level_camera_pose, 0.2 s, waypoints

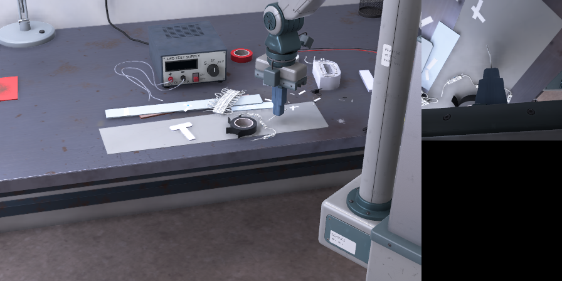R 158 776 1427, 0 100 -1, 76 -1 -64, 0. Camera 810, 0 52 86, 100 0 0
R539694607500600499576499436000

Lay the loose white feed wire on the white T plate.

R538692606500600499580499440000
